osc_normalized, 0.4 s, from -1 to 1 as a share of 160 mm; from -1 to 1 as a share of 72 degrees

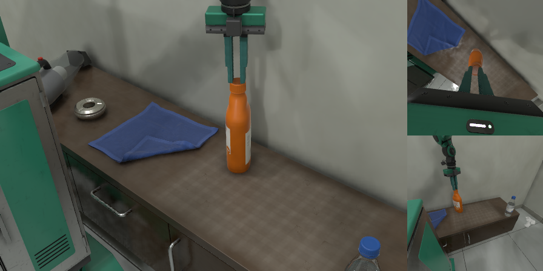R 480 606 263, 0 0 -100, 84 54 0, 17. Camera 1115 -143 797, -58 57 -58, 73 68 -6

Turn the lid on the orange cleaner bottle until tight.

[-0.011, -0.033, 0.338, 0.121, -0.042, 0.001, 0.02]
